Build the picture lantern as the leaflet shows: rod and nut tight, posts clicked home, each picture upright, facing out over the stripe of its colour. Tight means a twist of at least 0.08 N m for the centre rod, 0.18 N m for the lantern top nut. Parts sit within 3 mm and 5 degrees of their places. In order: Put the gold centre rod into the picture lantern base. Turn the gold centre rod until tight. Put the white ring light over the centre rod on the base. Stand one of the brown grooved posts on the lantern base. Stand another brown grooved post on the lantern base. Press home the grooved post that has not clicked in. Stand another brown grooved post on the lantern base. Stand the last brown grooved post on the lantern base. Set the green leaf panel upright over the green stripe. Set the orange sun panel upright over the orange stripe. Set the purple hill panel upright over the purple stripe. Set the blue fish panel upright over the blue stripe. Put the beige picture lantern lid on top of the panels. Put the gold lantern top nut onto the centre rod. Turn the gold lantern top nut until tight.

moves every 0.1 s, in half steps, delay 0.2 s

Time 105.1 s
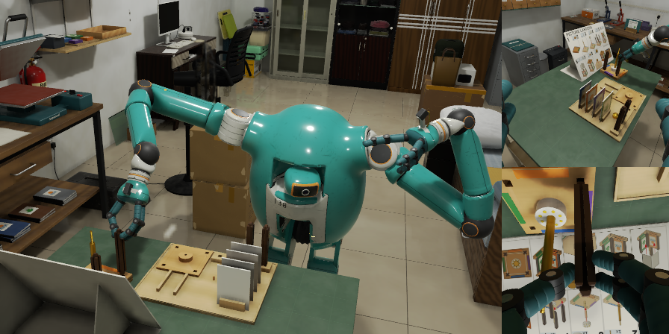C524 R420680535479575438594499467013t500484645i512514647m488514647e417611640 L592615537410530467465498593126t500575645i512426647m488426647e667669549

R500510500
R500510500
R500510500
R500508500
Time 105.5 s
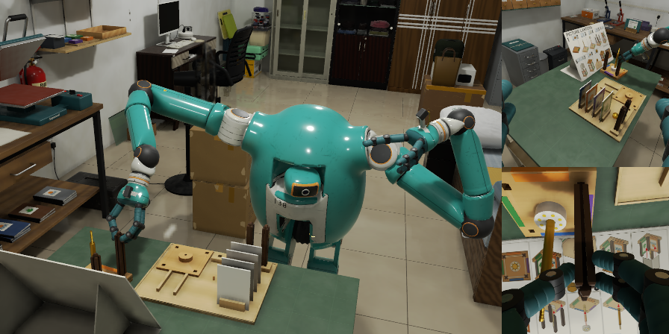C524 R420682535479575438595500468013t500484645i512514647m488514647e417611640 L592615537410530467465498593126t500575645i512426647m488426647e667669549

R500504500
hold
hold
Rt500515493i500487494m500488495
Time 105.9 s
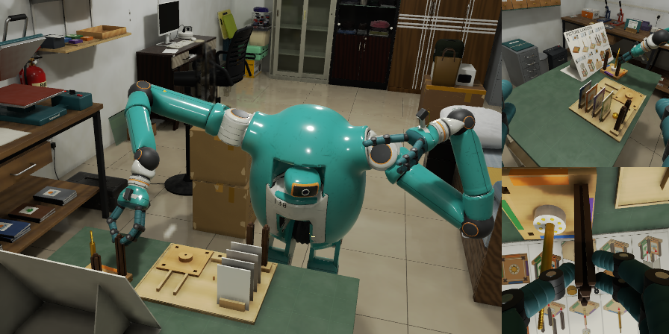C524 R420684535479575437595500468013t500484645i512514647m488514647e417611639 L592615537410530467465498593126t500575645i512426647m488426647e667669549

Rt500525487i500479490m500480491
R500502500t500531482i500474487m500475488
R500506500
R500510500t500527485i500480491m500477489
R500514500t500529483i500478490m500475487
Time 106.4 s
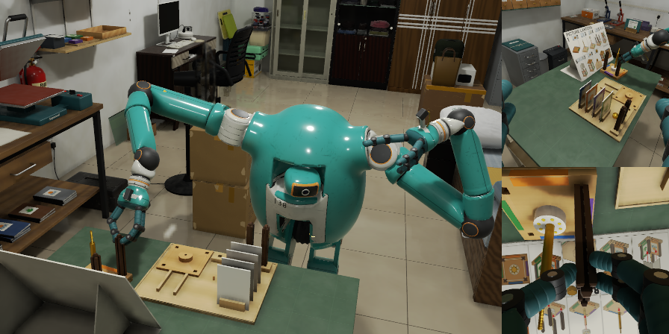C524 R420684535479575437595500468010t500485645i512511645m488513646e417611639 L592615537410530467465498593126t500575645i512426647m488426647e667669549

R498518499t500530483
R497522501
R496526502
R496528502
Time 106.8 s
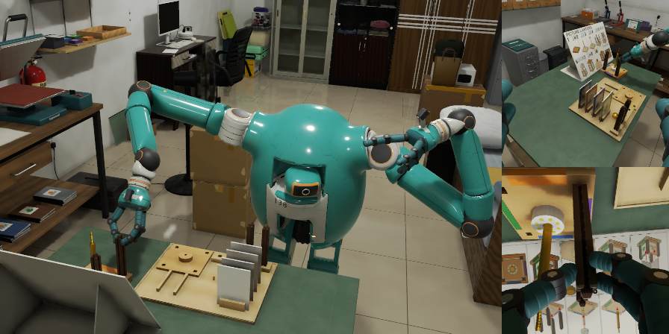C524 R420685535479574437595499468009t500486644i512511645m488513646e416611639 L592615537410529467465498593126t500575645i512426647m488426647e667669549

R497526501
Ri500477488
Rt500519491i500484493m500482493
R497508501t500505499i500496499m500495499
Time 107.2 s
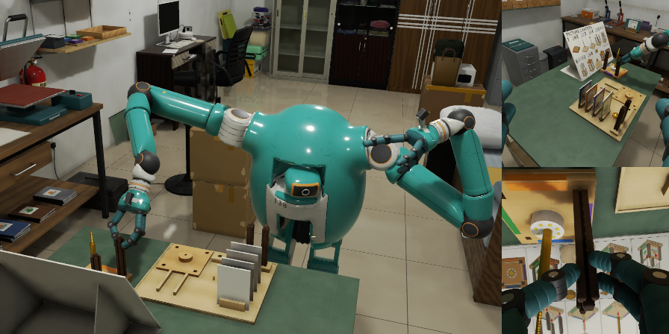C524 R420687535479574437595499468009t500487644i512511646m488514646e416612638 L592616537410530467465498593126t500575645i512426647m488426647e667669549

R497502501t500499500i500501500m500501500
R497498501t500498500i500503500m500502500
Rt500497500i500504500m500502500
R500496500t500497500i500504500m500502500
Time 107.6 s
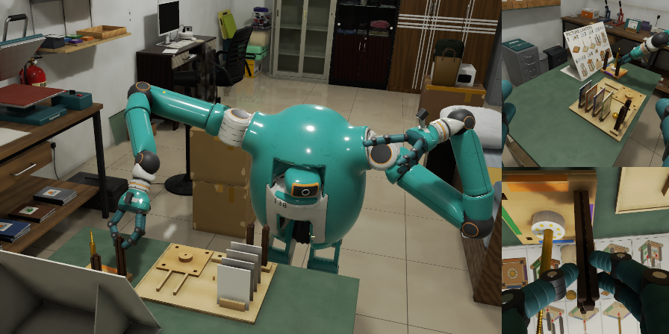C524 R420687536479575437595500468012t500485645i512512646m488516647e416612638 L592616537410530467465498593126t500575645i512426647m488426647e667669549

hold
Ri500504500m500502499
Rt500498500
Rt500498501i500503501m500501500
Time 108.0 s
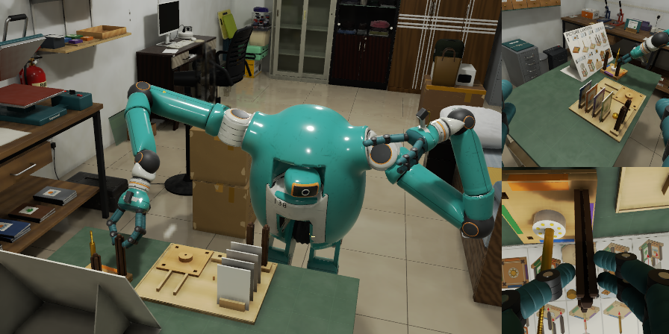C524 R420686536479575437595500468018t500482644i512516646m488518647e416612638 L592615537410530467465498593126t500575645i512426647m488426647e667669549

Rt500498501
hold
R500498500i500501500
R500494500t500501500i500499500m500499500
R500492500t500505500i500494500m500495500
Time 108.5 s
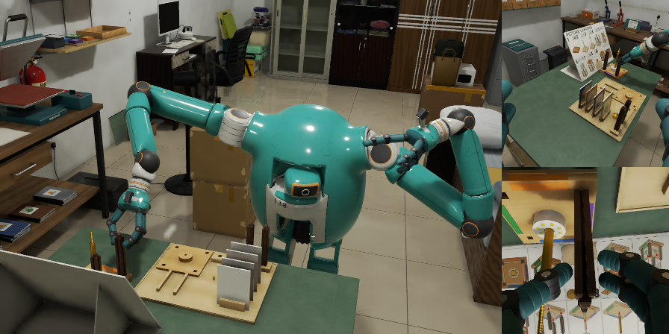C524 R420686536479575437595500468023t500479645i512519647m488520647e416612638 L592615537410530467465498593126t500575645i512426647m488426647e667669549

R500490500m500495500
R500492500t500505500i500494500m500495500
Rt500505500i500494500m500494500
R499502497t500501499i500498499m500498499
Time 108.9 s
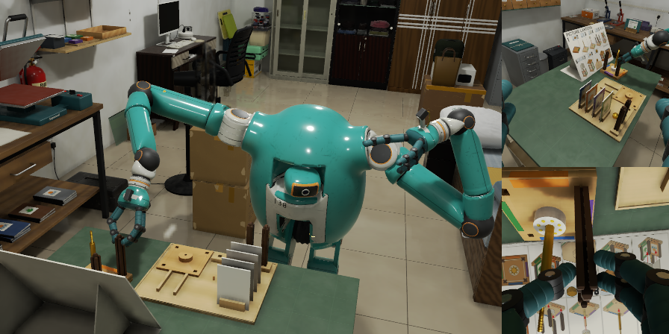C524 R420684536479575437595500468015t500483646i512515647m488516647e417611639 L592615537410530467465498593126t500575645i512426647m488426647e667669549

R499508497t500514493i500490495m500489495
R500512500t500526486i500481490m500480490
R499514502t500532481i500477488m500475487
R499518502
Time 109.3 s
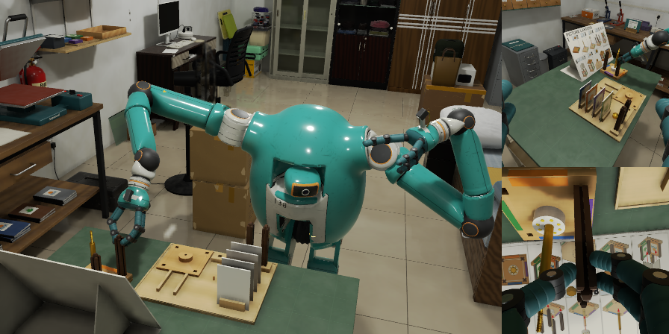C524 R420685535479575437595500468010t500485645i512511646m488514646e416612639 L592615537410530467465498593126t500575645i512426647m488426647e667669549

R499522502
R496526502t500529483m500475488
R496530502i500477489
R496532502
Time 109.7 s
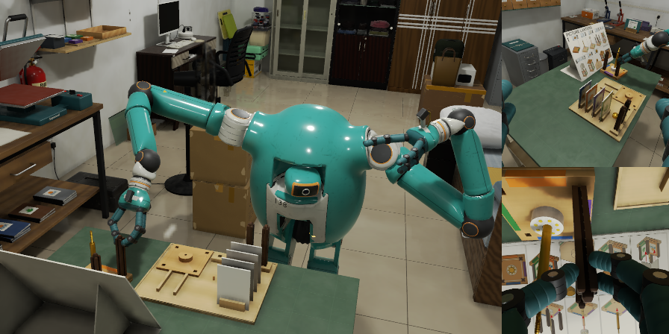C524 R421685535479574436595499468009t500486644i512511645m488514646e416612638 L592615537410529467465498593126t500575645i512426647m488426647e667669549

R497524501
Rt500524487i500480490m500478490
R497508501t500511496i500491497m500490497
R497504501t500499500i500501500m500500501
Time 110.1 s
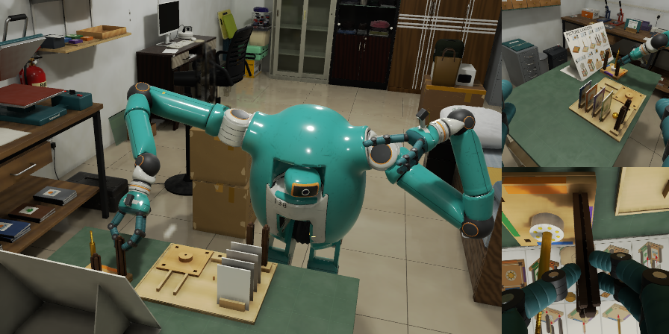C524 R420688535479574437595499468009t500487643i512512646m488515646e416612637 L592616537410530467465498593126t500575645i512426647m488426647e667669549

R497498501t500498500i500502500m500501500
R500496500t500497500i500503500m500502499
R500496500t500497500i500504500m500502499
hold
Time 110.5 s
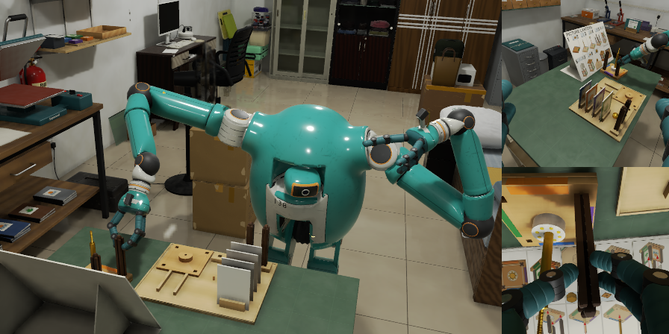C524 R420688536479575437595499468013t500485644i512513646m488517647e416612638 L592615537410530467465498593126t500575645i512426647m488426647e667669549

Ri500503500m500502500
Rt500498501i500504500
Rt500498501
Rt500498501
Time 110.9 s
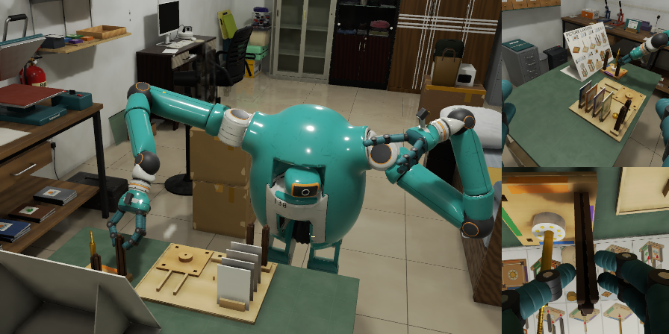C524 R420687536479575437595500468018t500482644i512517646m488519647e416612638 L592615537410530467465498593126t500575645i512426647m488426647e667669549

Rt500498501
R500500500i500501500
R500496500
R500490500
R500488500t500505500i500496500m500495500
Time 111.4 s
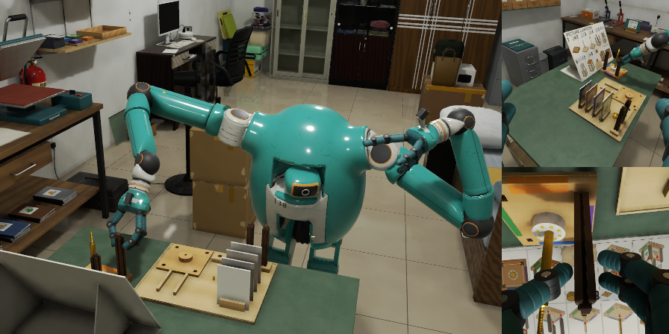C524 R420687536479575438595500468023t500480645i512520646m488520647e416612638 L592615537410530467465498593126t500575645i512426647m488426647e667669549

R500488500
R500490500t500505500i500496500m500495500
R500494500t500505500i500496500m500495500
Rt500500499i500496500m500499500
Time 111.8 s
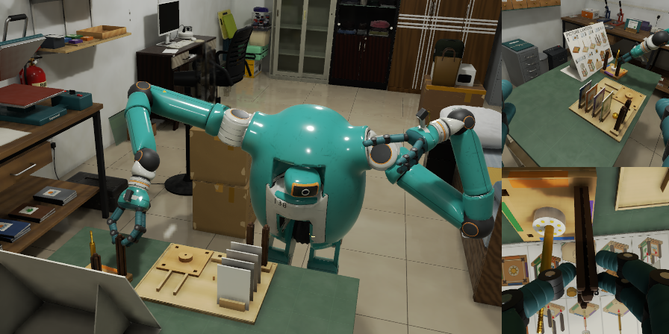C524 R420685535479575437595500468016t500483646i512517646m488516647e416612639 L592615537410530467465498593126t500575645i512426647m488426647e667669549

R500504500t500505498i500498499m500496498
R500508500t500517492i500489495m500487494
R500512500t500529485i500481491m500479490
R500514500t500532481i500477489m500475488
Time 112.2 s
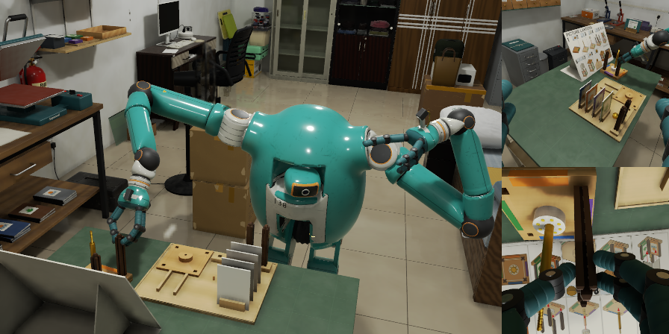C524 R420685535479575437595500468014t500484646i512515646m488515647e417612639 L592615537410530467465498593126t500575645i512426647m488426647e667669549

R500516500i500480491m500474487
R499520502
R499524502
R496528502
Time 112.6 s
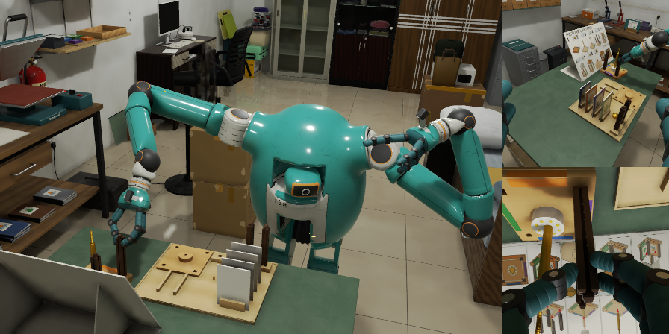C524 R420685535479574437595500468009t500487644i512512645m488515646e416612638 L592615537410529467465498593126t500575645i512426647m488426647e667669549

R496532502
R497528501t500528483i500478489
R500522500
R500516500
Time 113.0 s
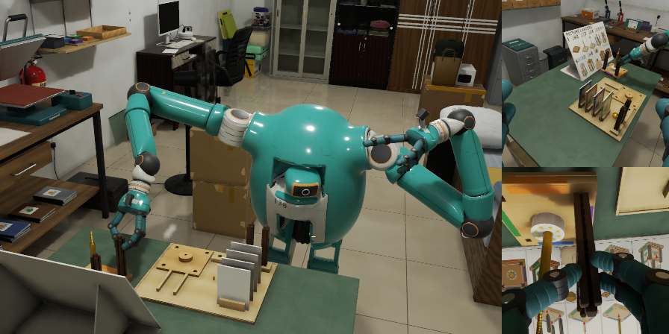C524 R420689535479575437595499468009t500488643i512513645m488516646e416612638 L592616537410530467465498593126t500575645i512426647m488426647e667669549

Rt500521489i500483492m500479491
R499508502t500507497i500494498m500492498
R499504502t500499500i500501500m500501500
R498500499t500498500i500502500m500501500
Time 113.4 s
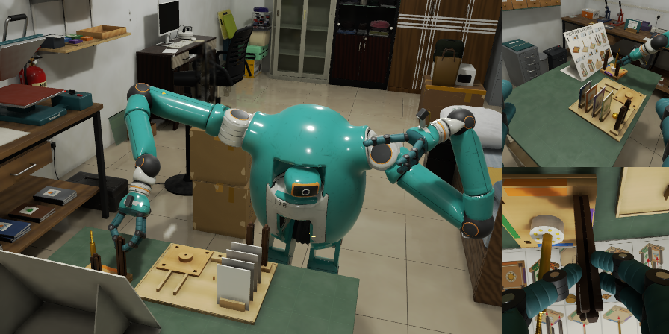C524 R420689535479574437595500468009t500488643i512513645m488516646e416613637 L592615537410530467465498593126t500575645i512426647m488426647e667669549

R500496500t500497500i500504500m500502500
hold
hold
hold
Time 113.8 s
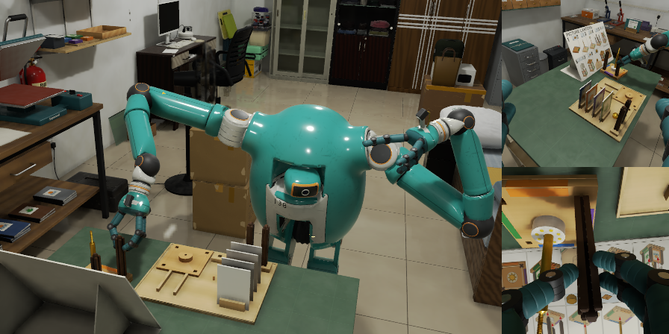C524 R420689536479575437595500468015t500485644i512515646m488519647e416613637 L592615537410530467465498593126t500575645i512426647m488426647e667669549

hold
R495486497518502495500
R494468494533504490500t500498501i500501501m500501500
R498458492539502485500t500497502i500502501
R497458493544502484500t500496502
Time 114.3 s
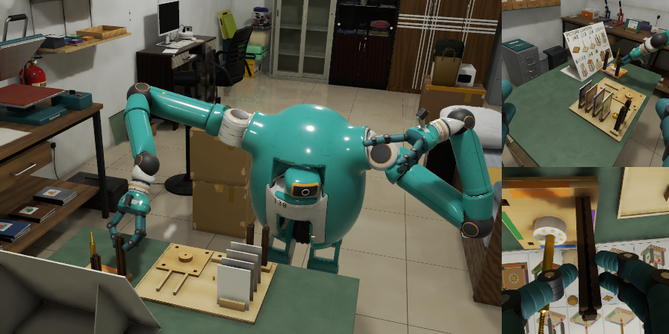C524 R419688536479579442594500467017t500484643i512517646m488519647e416612636 L592615537410530467465498593126t500575645i512426647m488426647e667669549

R497456493546502485500t500497501i500502500
R497458493544504484500t500500501i500499500m500498499e509484425
R496466492544504484500t500505500i500495500m500494500e514484418
R496480492544502484500i500495500e517490413
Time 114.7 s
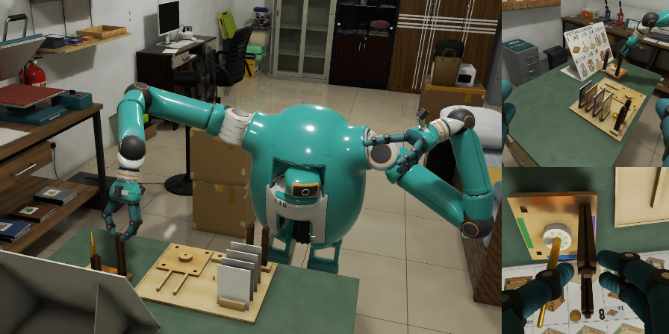C524 R419678535488595470594500465022t500481645i512519647m488520647e416609625 L592615537410530467465498593126t500575645i512426647m488426647e667669549

R499492494534502489500t500506500i500495500m500495500
R499500497515502496500t500505500i500495500m500494500
Rt500505500i500495500m500494500
Rt500505500i500495500m500495500
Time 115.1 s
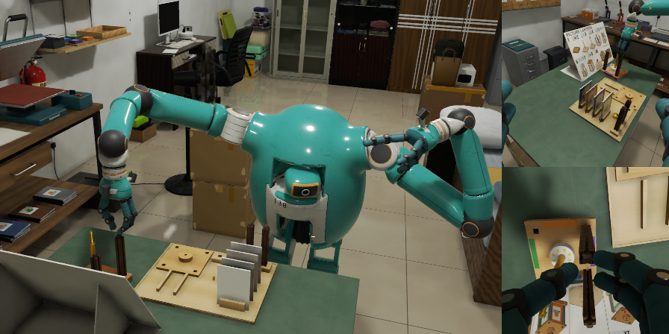C524 R419673534499600500593501463012t500486645i512514647m488515647e420607608 L592615537410530467464498593126t500575645i512426647m488426647e667669549

R500500500500500500500t500505500i500495500m500494500
Rt500505500i500495500m500494500
Rt500502499i500498499m500498499
R498504499t500512494i500490496m500490495
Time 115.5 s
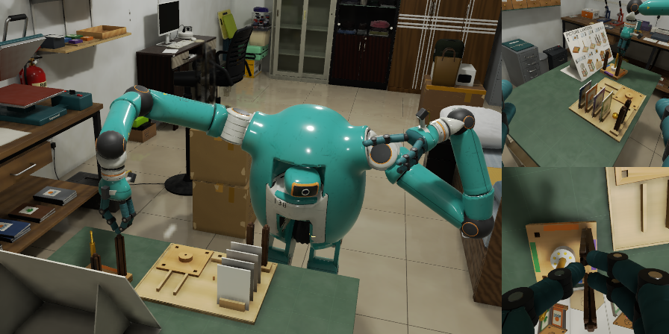C524 R418673534500600501593501463000t500492646i512509647m488508647e420607608 L592615537410530467465498593126t500575645i512426647m488426647e667669549

R498508499t500523486i500482491m500482490
R498512499t500529480i500476487m500476486
R500512500t500522486i500483490m500482490
R500512500t500513491i500489494m500488494
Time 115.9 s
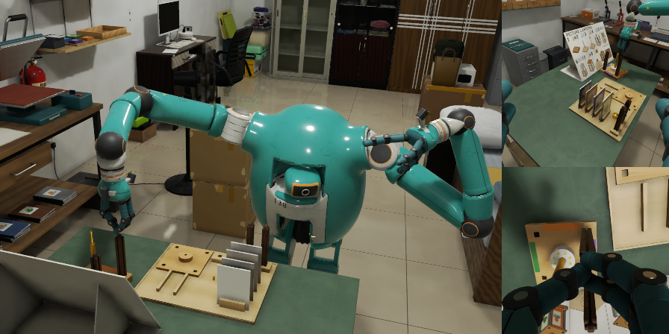C524 R418674534500600501593501463000t500498643i512503645m488503645e420607607 L592615537410530467465498593126t500575645i512426647m488426647e667669549

R500512500t500506496i500495497m500495497
R500512500t500500499i500499500m500499500
R500514500t500495502i500504502m500503502
R499518502
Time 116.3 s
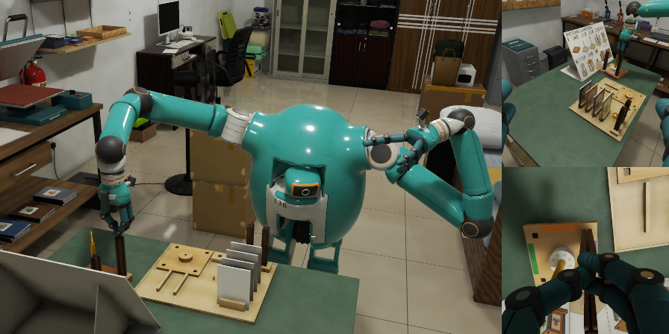C524 R418676534500600501593501463000t500501642i512502644m488501645e420608607 L592615537410530467465498593126t500575645i512426647m488426647e667669549

R499520502t500501500i500498499m500497499
R499522502t500512492i500488493m500488493
R499524502t500521484i500480488m500480487
R502526501
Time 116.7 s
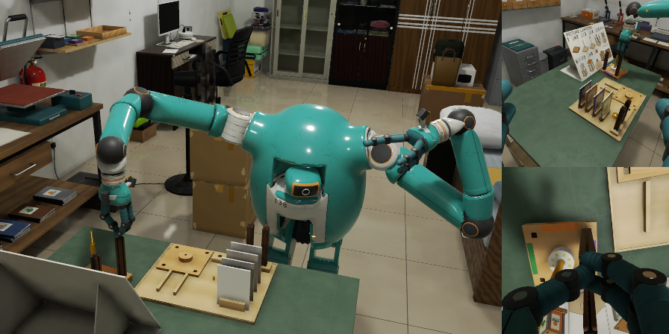C524 R418677534500600501593501463000t500500641i512504646m488503646e420608607 L592615537410530467465498593126t500575645i512426647m488426647e667669549

R503526499t500517487i500484490m500483490
R502528501t500515489i500485491m500485491
R502530501t500514490i500486492
Rt500512492i500487493m500486493
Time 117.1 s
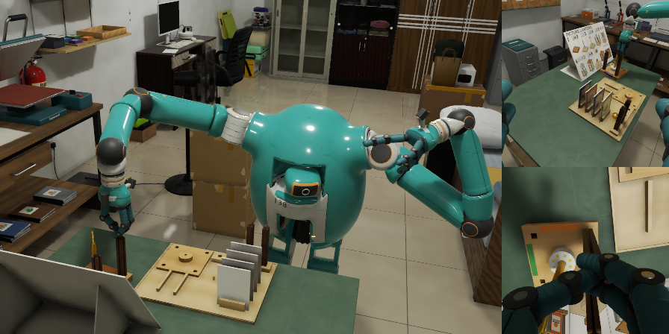C524 R418678534500600500593500463000t500504636i512500643m488500643e419609607 L592616537410530467465498593126t500575645i512426647m488426647e667669549

R497502498500500500500m500487493 L498500496
R497500498t500510493
Rt500511491i500488494
Ri500489495m500488494
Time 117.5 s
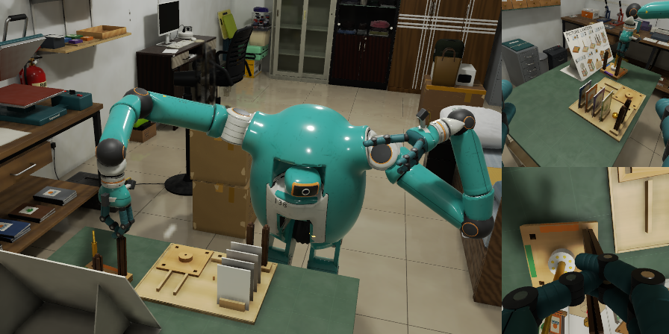C524 R418678534500600500593500463000t500506635i512499642m488498642e419609607 L592616537410530467465498593126t500575645i512426647m488426647e667669549

Ri500490495m500489494
R501502498t500511490
R501498498t500512491i500489494m500488493
R501484498i500488494m500487493
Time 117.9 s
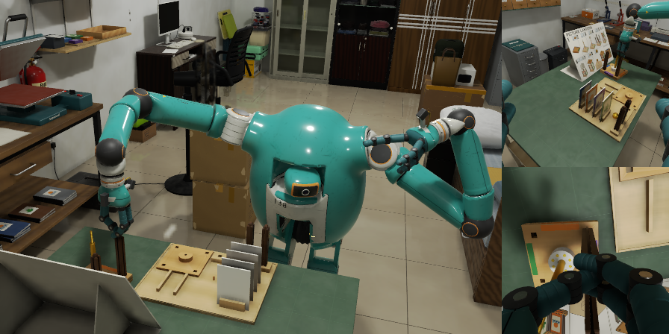C524 R418678534500600500593500463000t500505635i512498642m488498642e419609607 L592615537410529467465498593126t500575645i512426647m488426647e667669549

R500472500t500513492i500487493m500486492 L500502500
R499470502t500514492
R500474500t500515492i500486492m500486492
Rm500485492
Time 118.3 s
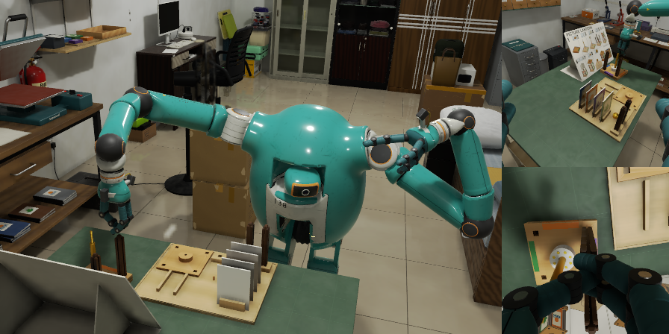C524 R418674534500600500593500463000t500505636i512498642m488497642e420608608 L592616537410530467465498593126t500575645i512426647m488426647e667669549

R500498500t500515491m500485491
Rt500514490m500485491
Rt500501500i500496499m500495499
Rt500486507i500508505m500508505
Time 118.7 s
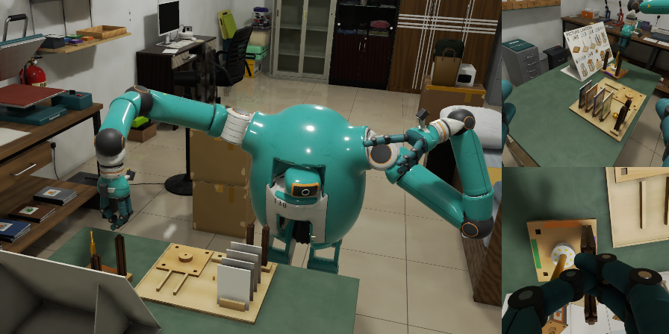C524 R418672534500600500593500463000t500507638i512498643m488498643e420607608 L592616537410530467465498593126t500575645i512426647m488426647e667669549

hold
Rt500487506i500509505m500509505
Rt500488505
Rm500507502
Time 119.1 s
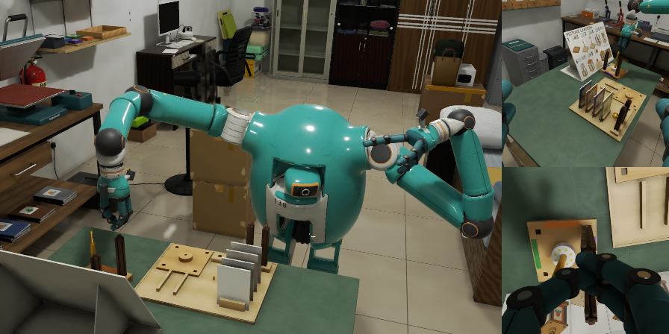C524 R418672534500600500593500463000t500503639i512501646m488500646e420607608 L592616537410530467465498593126t500575645i512426647m488426647e667669549

Ri500507502m500507502
Rt500490504i500506502m500506502
Rt500491504i500505502m500505502
R500492500t500491504
R500476500t500490504m500506502
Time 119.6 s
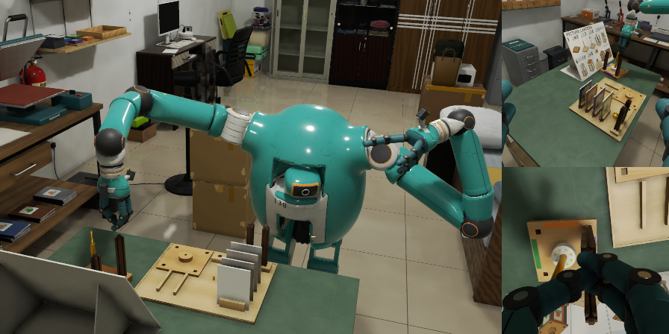C524 R418672534500600500593500463000t500503638i512501646m488501646e420607608 L592616537410530467465498593126t500575645i512426647m488426647e667669549

R504456501500498500500
R512438503497492501500t500490504i500506503
R526432508493486503500t500489504i500508503m500509503 L500500500
R546440514489476505500t500481505i500516504m500516504
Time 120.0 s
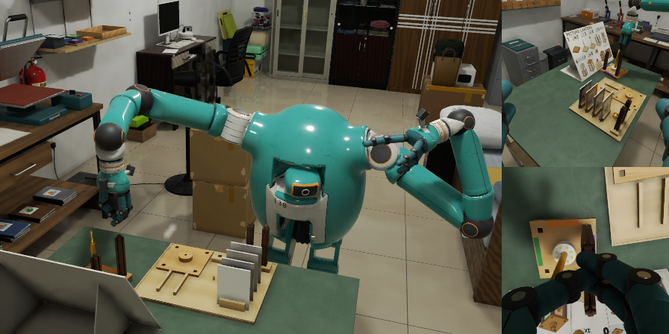C524 R418666534500600500593500463000t500502638i512500645m488500645e420606608 L592616537410530467465498593126t500575645i512426647m488426647e667669549

R566458520483466503500t500472505i500524504m500525504
R586478526479454503500t500472504i500526503m500524503
R598490529474446502500t500485501i500515500
R604496531472442498500t500495501i500506499m500507499
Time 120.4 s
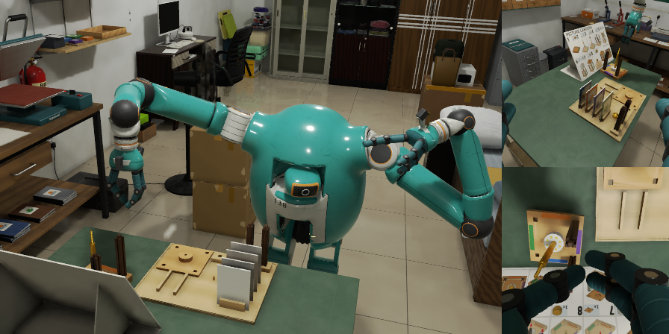C524 R428654536498600491598500481010t500486642i512513649m488513648e420603615 L592616537410530467465498593126t500575645i512426647m488426647e667669549

R606500532473440494500t500500502m500502499
R609502531472440491500t500502502i500499499m500500499
R607502530474440488500m500499499
R605502529475440483500i500499499
